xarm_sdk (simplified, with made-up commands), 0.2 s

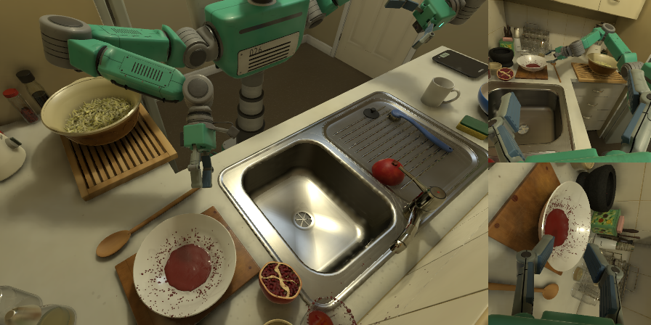R 495 -515 326, 72 -43 -54, 27 -54 80, 40. L 500 88 546, -20 -98 -7, -91 15 39, 116. Base. Camera 818 -628 808, -51 37 -78, 58 82 1
right.set_servo_cartesian([495.2, -515.0, 325.7, 124.0, -16.0, 48.6])
right.set_gripper_position(295)
left.set_servo_cartesian([499.8, 88.3, 546.3, 100.2, -66.6, -20.8])
left.set_gripper_position(850)
base.move(0.0, 0.0, 0.0)

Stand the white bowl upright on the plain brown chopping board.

right.set_servo_cartesian([493.5, -515.1, 340.7, 124.0, -16.0, 48.5])
left.set_servo_cartesian([499.9, 87.8, 546.0, 100.2, -66.6, -20.7])
base.move(-0.2, 0.0, 0.0)
